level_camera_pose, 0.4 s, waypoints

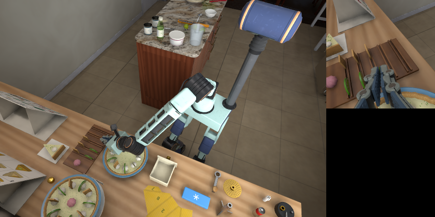R -282 878 485, -66 61 44, 56 0 83, 3. Base. Camera 979, 2 78 62, 100 -3 0
R430719371434561544556500583003 B500500500

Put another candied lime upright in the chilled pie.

R444716369446561558573501568000
